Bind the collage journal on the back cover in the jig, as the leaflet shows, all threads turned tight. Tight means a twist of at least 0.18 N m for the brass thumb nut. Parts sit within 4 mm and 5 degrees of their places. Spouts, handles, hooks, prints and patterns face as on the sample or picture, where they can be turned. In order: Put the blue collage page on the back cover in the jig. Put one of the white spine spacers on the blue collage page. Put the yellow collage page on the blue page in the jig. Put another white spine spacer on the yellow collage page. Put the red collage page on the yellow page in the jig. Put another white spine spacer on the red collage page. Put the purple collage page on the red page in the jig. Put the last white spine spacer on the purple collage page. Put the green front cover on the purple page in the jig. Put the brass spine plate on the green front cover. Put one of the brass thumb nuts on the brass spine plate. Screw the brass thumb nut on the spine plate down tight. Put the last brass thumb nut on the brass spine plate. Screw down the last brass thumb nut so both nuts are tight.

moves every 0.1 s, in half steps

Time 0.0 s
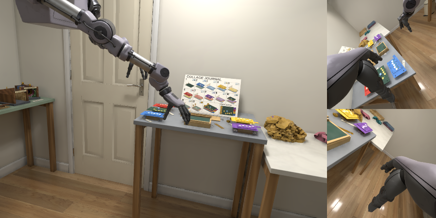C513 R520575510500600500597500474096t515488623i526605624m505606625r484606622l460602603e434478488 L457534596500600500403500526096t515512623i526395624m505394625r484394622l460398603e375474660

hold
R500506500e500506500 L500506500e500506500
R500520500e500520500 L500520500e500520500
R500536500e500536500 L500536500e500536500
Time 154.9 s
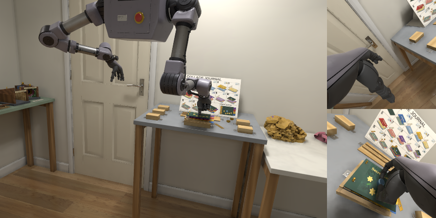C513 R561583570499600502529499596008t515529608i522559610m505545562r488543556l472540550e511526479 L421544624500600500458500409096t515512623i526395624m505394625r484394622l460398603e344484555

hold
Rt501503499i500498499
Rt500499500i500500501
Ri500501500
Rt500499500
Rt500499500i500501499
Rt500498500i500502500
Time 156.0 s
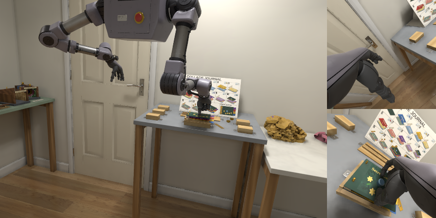C513 R561583570499600502529499596022t515520609i523570610m505544568r489540561l473539555e511526479 L421544624500600500458500409096t515512623i526395624m505394625r484394622l460398603e344484555

Rt500502500m500500506r500499505l500498505
Rm500500504r500500504
Rm500500503l500500502
Rm500500502l500500501
hold
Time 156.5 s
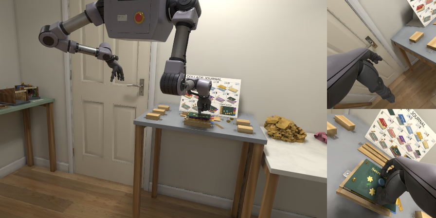C513 R561583570499600502529499596020t515522609i523571610m505543574r489540566l473538559e511526479 L421544624500600500458500409096t515512623i526395624m505394625r484394622l460398603e344484555

hold
R501488498t500502500i500498500
R507476500500498500500t500501499
R529470500500492500500t501504499i500496499m500500498r500500498l500500498
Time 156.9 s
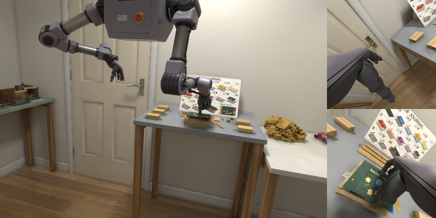C513 R562580570499600502528499596018t515523608i523569610m505543574r489540566l473537559e511526479 L421544624500600500458500409096t515512623i526395624m505394625r484394622l460398603e344484555

R555472500498484499500t500502500i500499500m500501500r500500501l500500501
R581480501499474497500t500501499i500498499m500500499r500501500l500501500
R595494501501468498500t500499500i500501500m500500501r500500501l500500501
R601516500500466500500
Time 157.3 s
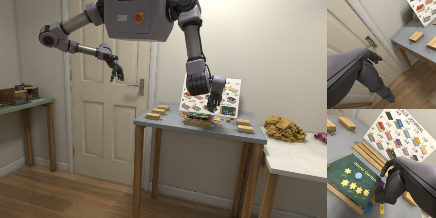C513 R578577570500600501510499600016t516525608i523567609m505544574r489540566l473538559e537524474 L421544624500600500458500409096t515512623i526395624m505394625r484394622l460398603e344484555

R592538499500466500500t500500501i500501501
R569558500501468498500
R542568502501474498500
R516564501500484500500
